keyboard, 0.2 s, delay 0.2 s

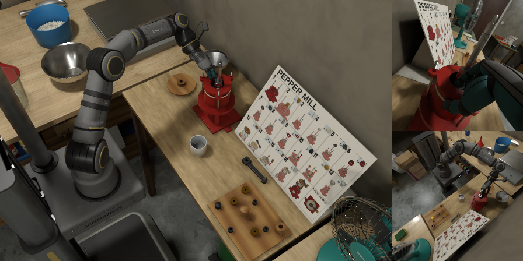R 61 1010 956, 43 90 1, 31 -13 -94, 18, tips 13 18 104, 13 61 105, 5 37 57. Base. Camera 1183, 0 81 58, 100 0 0

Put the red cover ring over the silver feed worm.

> r5 z2
